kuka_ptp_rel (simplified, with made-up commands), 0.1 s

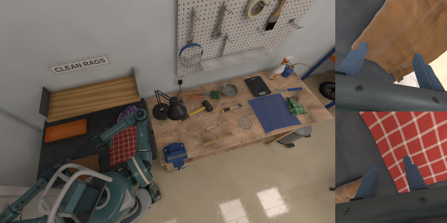R joints 98 32 -91 126 -96 94 -53, 373 -91 130, 24 -7 -97, -55 -83 -7, 40. L joints 99 66 -102 137 74 -75 -8, 375 215 90, 31 -8 -95, -94 -17 -29, 75. Torso joints 423. Base. Camera -163 -302 1218, 41 -23 -88, -55 -83 -4

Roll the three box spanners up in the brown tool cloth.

R: PTP_REL {A1 0.05, A2 0.32, A3 0.05, A4 0.13, A5 0.07, A6 0.01, A7 -0.19}
L: PTP_REL {A1 -0.32, A2 -1.44, A3 -0.12, A4 -0.08, A5 -1.17, A6 0.24, A7 -1.75}
